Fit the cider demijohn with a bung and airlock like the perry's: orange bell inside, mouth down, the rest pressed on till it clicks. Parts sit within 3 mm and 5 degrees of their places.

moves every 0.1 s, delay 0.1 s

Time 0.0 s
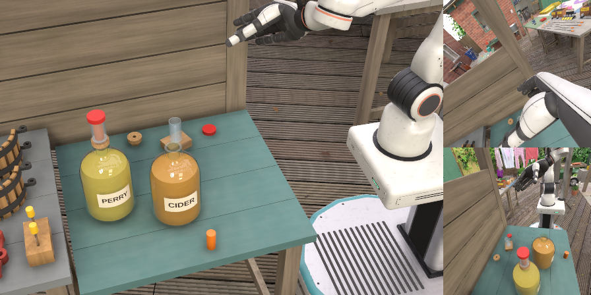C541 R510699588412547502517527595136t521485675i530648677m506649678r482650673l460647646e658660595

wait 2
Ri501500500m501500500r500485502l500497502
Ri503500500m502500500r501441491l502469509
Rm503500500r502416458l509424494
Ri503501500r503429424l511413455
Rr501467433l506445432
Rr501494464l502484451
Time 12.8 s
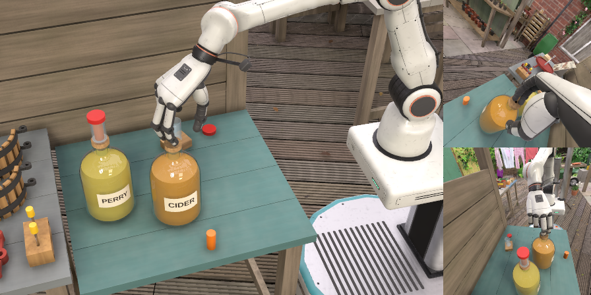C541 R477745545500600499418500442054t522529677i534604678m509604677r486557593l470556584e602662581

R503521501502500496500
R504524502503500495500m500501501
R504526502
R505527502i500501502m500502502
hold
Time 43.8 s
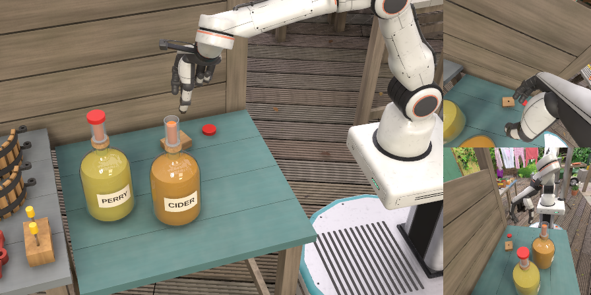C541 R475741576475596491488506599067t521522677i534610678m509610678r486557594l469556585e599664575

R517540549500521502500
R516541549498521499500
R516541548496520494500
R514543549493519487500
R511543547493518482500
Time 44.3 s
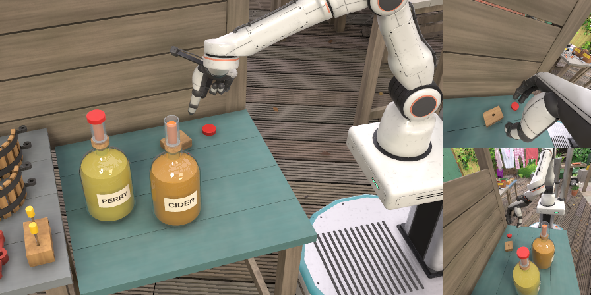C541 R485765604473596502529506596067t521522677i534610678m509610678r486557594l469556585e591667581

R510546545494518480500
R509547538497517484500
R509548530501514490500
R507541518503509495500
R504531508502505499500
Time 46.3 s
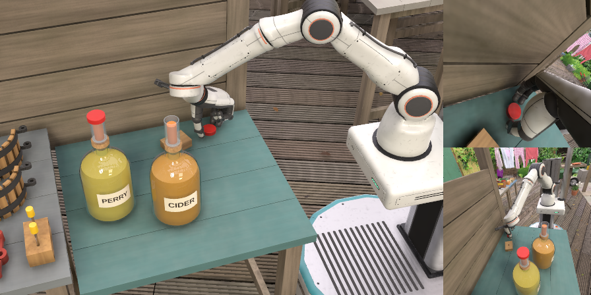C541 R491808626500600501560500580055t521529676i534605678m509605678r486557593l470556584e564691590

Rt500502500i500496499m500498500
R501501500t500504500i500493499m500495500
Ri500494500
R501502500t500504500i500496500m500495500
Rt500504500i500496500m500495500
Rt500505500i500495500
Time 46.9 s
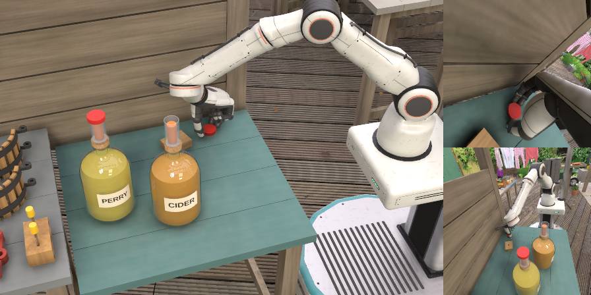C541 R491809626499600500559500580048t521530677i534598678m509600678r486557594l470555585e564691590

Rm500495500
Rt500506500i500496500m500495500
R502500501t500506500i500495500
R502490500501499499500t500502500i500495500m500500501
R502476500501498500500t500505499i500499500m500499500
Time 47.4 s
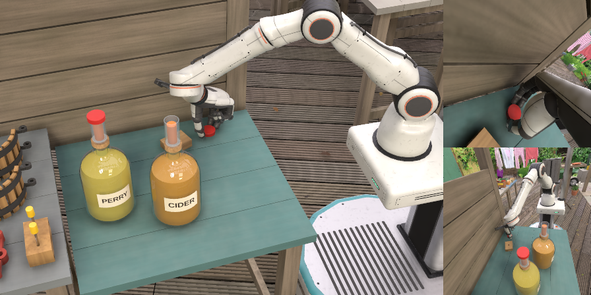C541 R491808626500600500559500580039t521532677i534592678m509594678r486557594l470555585e564690590

R501458496501494502500t501509498i499498499m500496498r500500497l500500498
R501448493502490504500t502514497i499496498m500494497r500500496l501500496
R500442487503488508500i499494498r500500496
R499439480504486512500t501513497i499493498m500494498r500500496l501501496
R498440473505485515500r500500496l501501496
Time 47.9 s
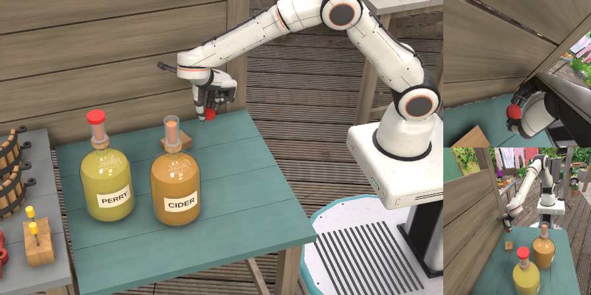C541 R490787623492600502548501588038t522534677i534592678m509594678r486557590l470556581e577677587

R497443468506484515500r500500496
R495448464505483511500r500501496l500501497
R492451461504483506500r499501496l500501497
R490454457503483503500
R489457454502483501500r499501496l500501497
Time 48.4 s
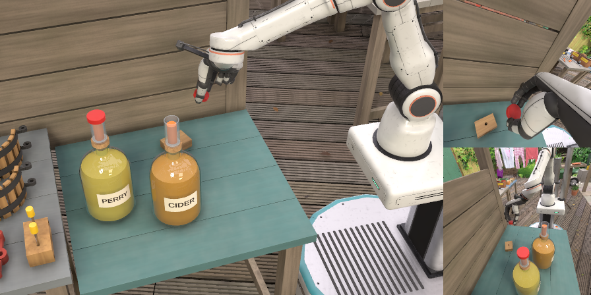C541 R486757605469595505518500598037t522534676i534592678m509594678r486557584l470557576e601662580

R489460452502483500500
R488463450502483499500
R487465449502483495500r500502499l500501499
R485466449502483490500
R484469450501484487500
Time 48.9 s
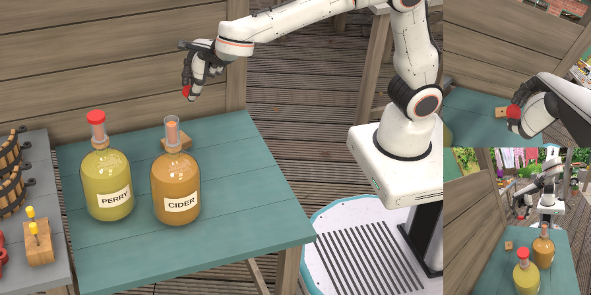C541 R480735578471596501486495599037t522534676i534592678m509594678r486558581l469559573e606661576

R485473451501485486500r500502499
R486476452502487487500
R486479453502488489500
R487486457501489492500
R490496463500491495500
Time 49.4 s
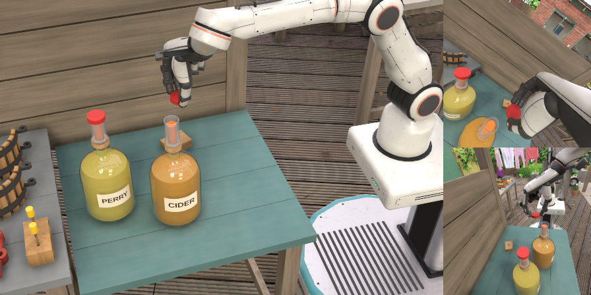C541 R472720549496600501459497591037t522534676i534592678m509594678r486561580l469559573e585674562

R493506472499493497500
R496514486499496499500
R498515496499498500500t499513497
R500509501
hold
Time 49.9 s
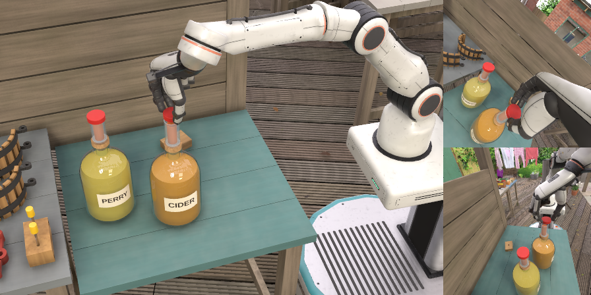C541 R470724539500600501450499587037t521534676i534592678m509594678r486561580l469559573e582678558

hold
R501500501
Rt502512498
R500500501
R499501502
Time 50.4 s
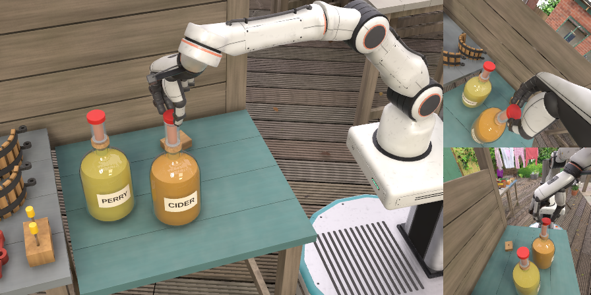C541 R470725539500600501451499587037t520534676i534592678m509594678r486561580l469559573e582678558

R498503503
R499505503
R500506502501500500500
R501506501
R501506500
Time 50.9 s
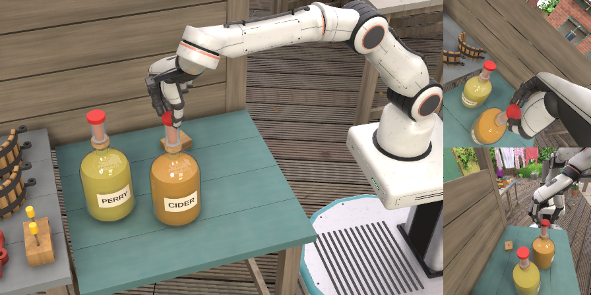C541 R469727539500600502450498587037t521534676i534592678m509594678r486561580l469559573e582678558

R501503501
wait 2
R501501501t501508499i499496499m500497499
Rt500501500i500499500m500499500
R501502501t500499500i500501500m500501500
Rt500499500i500502500m500502500
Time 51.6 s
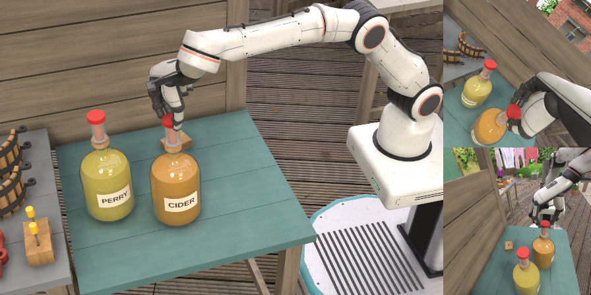C541 R469728539500600502450498587039t521533677i534592678m509594678r486561580l469559573e582678558

R501501501t500498500i500502500m500503500
R501498501t500498500i500503500m500503500
R501490500t500493500i500510500m500508500r500498503l501498503
R503483498499500500500t501495500r500496505l501497504
R508485491t501499500r500497509l501497508
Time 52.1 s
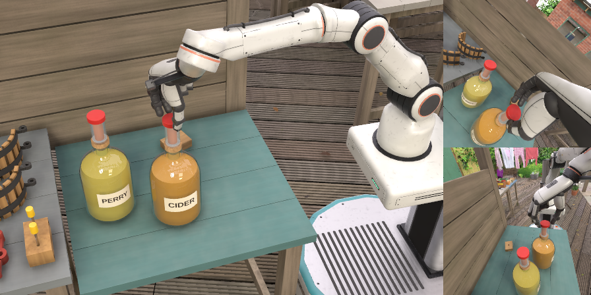C541 R469727539500600502451498587051t521528677i534600678m509601678r486560581l469558574e582678558

R513492484498499500500r500499505
R513500482t500502500r500500503l501499505
R511504487r500500503
R506508493l500500503
R502508499499500499500r500500503l500500503
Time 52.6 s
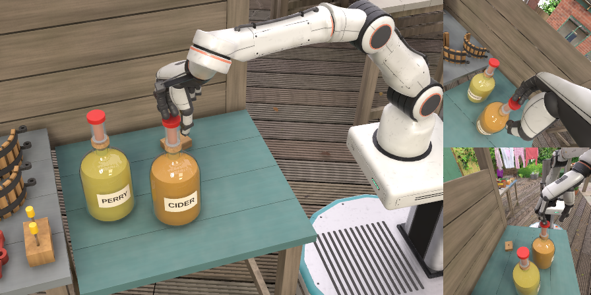C541 R474725531499600500450500587054t521529677i534604678m509604678r486557589l470555582e584677557

R502512500498500498500r500500503
R502517500r500500503
R502521500498500497500
R502524499497500495500
R502525499i499502501m500502502
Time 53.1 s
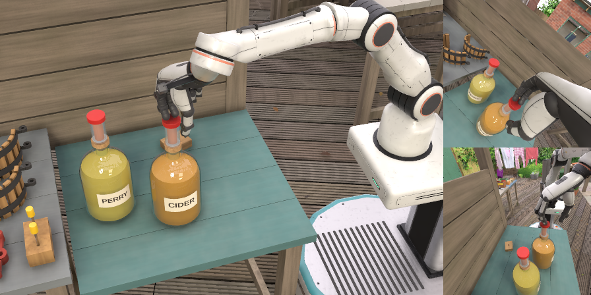C541 R474726532498600500449499586053t521529677i534603677m509603676r486557593l469555585e585676557

R503526498
Ri499503502m500504503
R503523498496501494500i500504502
R502516498497501495500m500504503
R502507499498501496500i500504502m500504503
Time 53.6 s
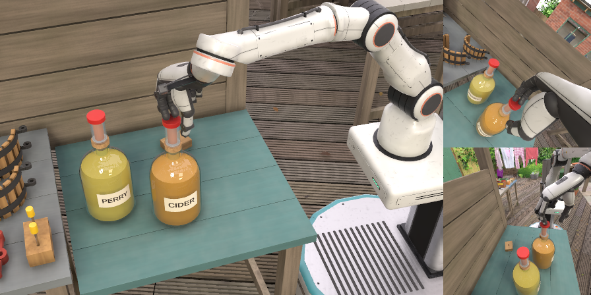C541 R474726532497600501450497586054t521529677i534603678m509603677r486557594l469555585e585676556

R501498500m500504503
R501489501497500498500
R500485502498500499500i500499500
R501484502i500498499m500498499
R501492501m500497498
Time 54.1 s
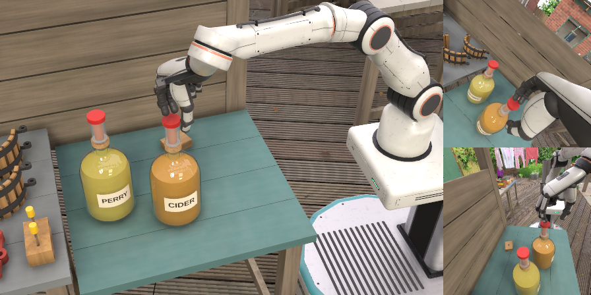C541 R474721531499600500450500587056t521529677i534605679m509607680r486557594l469555585e584677556

Ri500499499
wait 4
R501499502
hold
hold
hold
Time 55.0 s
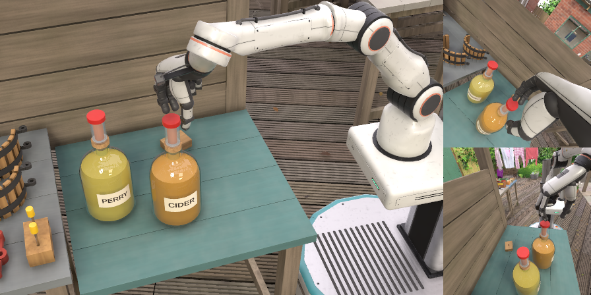C541 R474720531500600500450500587054t521529677i534604678m509604678r486557594l469555585e584677556

R501489501500500501500t500494500i500506500m500506500
R503477502499500503500t500489500i500511500m500511500
R511468505497500507500t500485500i500514500m500514500
R520465508496500512500
R527470510496500514500
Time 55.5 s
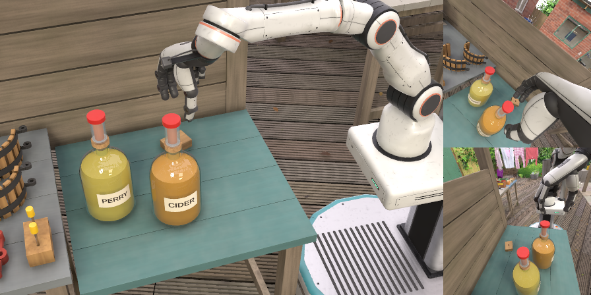C541 R477710532492600497450499587079t521517677i534617678m509617678r486557594l469555585e587674558

R530479511496500513500
R530485511496500512500
R527489509497500509500
R520493507498500505500
R509497504
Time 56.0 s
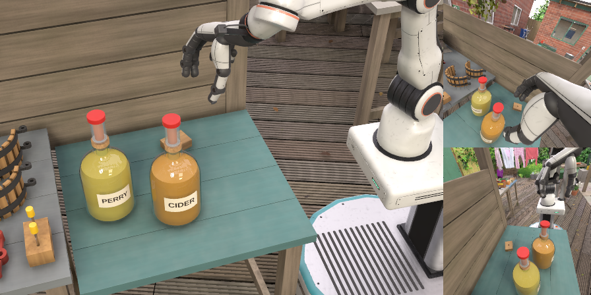C541 R490701536471595490450493587085t521513677i534619678m509619678r486557594l469555585e614659572

hold
hold
hold
hold
hold
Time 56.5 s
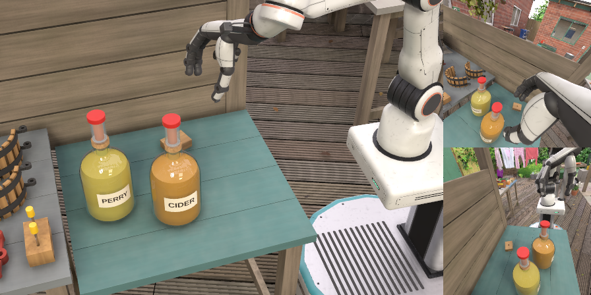C541 R491700537470595490451494587085t521513677i534619678m509619678r486557594l469555585e616659573

hold
hold
hold
hold
hold
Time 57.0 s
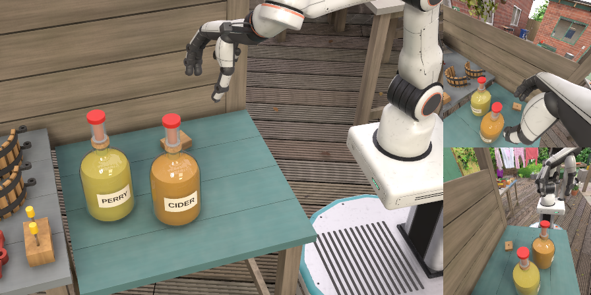C541 R491700537470595490451494587085t521513677i534619678m509619678r486557594l469555585e616659573

hold
hold
hold
hold
hold
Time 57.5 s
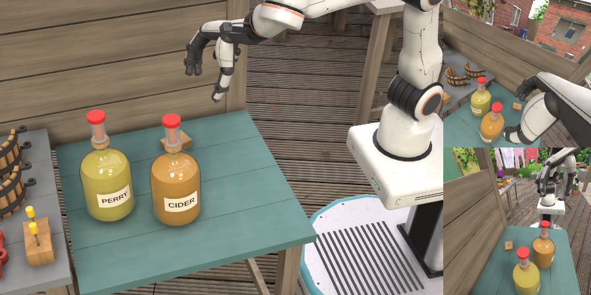C541 R491700537470595490451494587085t521513677i534619678m509619678r486557594l469555585e616659573

done
